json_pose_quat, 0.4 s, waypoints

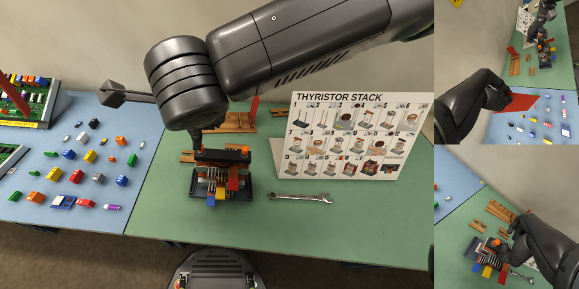R 360 40 266, 0 0 -100, 100 -7 0, 14, tips 17 26 106, 17 68 108, 7 44 74, -9 40 66, -21 39 59. L 406 405 456, 0 0 -100, -50 87 0, 0, tips 15 -39 124, 20 -52 126, 4 -51 124, -13 -47 122, -27 -49 109. Base. Head 0 48. Camera 104 3 562, 62 0 -79, 0 -100 0
{"right": {"position": [0.360, 0.040, 0.266], "rotation": [0.001, -0.732, -0.681, -0.001], "gripper": 0.014, "thumb": [0.017, 0.026, 0.106], "index": [0.017, 0.068, 0.108], "middle": [0.007, 0.044, 0.074], "ring": [-0.009, 0.040, 0.066], "little": [-0.021, 0.039, 0.059]}, "left": {"position": [0.406, 0.405, 0.456], "rotation": [0.000, 0.258, -0.966, 0.002], "gripper": 0.000, "thumb": [0.015, -0.039, 0.124], "index": [0.020, -0.052, 0.126], "middle": [0.004, -0.051, 0.124], "ring": [-0.013, -0.047, 0.122], "little": [-0.027, -0.049, 0.109]}, "base": [0.000, 0.000, 0.000], "head": [0.000, 0.837]}

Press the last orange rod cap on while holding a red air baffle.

{"right": {"rotation": [0.001, -0.732, -0.681, 0.000], "gripper": 0.036, "thumb": [0.017, 0.008, 0.122], "index": [0.017, 0.090, 0.124], "middle": [0.005, 0.056, 0.106], "ring": [-0.010, 0.045, 0.092], "little": [-0.021, 0.039, 0.074]}, "left": {"position": [0.406, 0.406, 0.457], "thumb": [0.014, -0.061, 0.114], "index": [0.019, -0.034, 0.118], "middle": [0.005, -0.047, 0.122], "ring": [-0.012, -0.043, 0.119], "little": [-0.027, -0.050, 0.109]}, "head": [0.002, 0.837]}
